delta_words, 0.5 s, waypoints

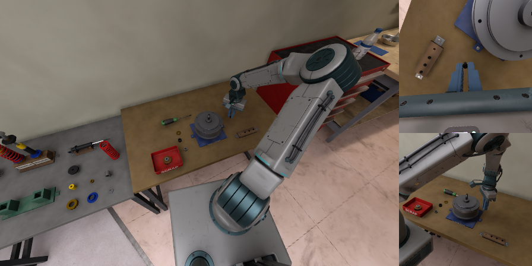R 178 664 580, -1 100 0, -89 -1 46, 8. Base. Head -12 55. Camera 797, 0 82 57, 100 0 0

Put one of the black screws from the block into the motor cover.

R left 86 up 12 away 49 ccw 4 close 8 B500500500 E500500
